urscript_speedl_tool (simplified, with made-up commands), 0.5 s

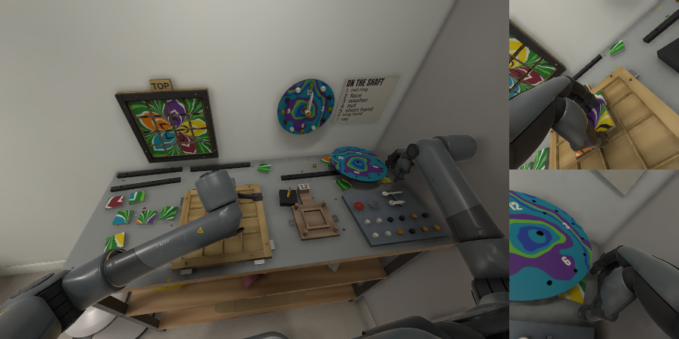R 522 498 509, 0 100 1, 19 -1 98, 60, tips 17 8 124, 27 84 125, 6 85 125, -13 40 66. L -78 495 362, -1 100 0, 11 0 -99, 44, tips 17 -15 124, 26 -76 125, 6 -76 125, -13 -42 57. Base. Camera 548, 0 69 72, 100 0 0

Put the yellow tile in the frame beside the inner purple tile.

right: speedl(in_tool([0.005, 0.008, 0.053, -0.01, 0.02, 0.00]), a=5)
right: rq_move(96)
right: set_thumb([0.000, 0.000, 0.000])
right: set_index([0.000, 0.000, 0.000])
right: set_middle([0.000, 0.000, 0.000])
right: set_ring([0.000, 0.000, 0.000])
left: speedl(in_tool([0.001, -0.001, 0.036, 0.00, 0.00, 0.00]), a=5)
left: rq_move(177)
left: set_thumb([0.000, 0.000, 0.000])
left: set_index([0.000, 0.000, 0.000])
left: set_middle([0.000, 0.000, 0.000])
left: set_ring([0.000, 0.000, 0.000])
set_base([0.000, 0.000, 0.000])
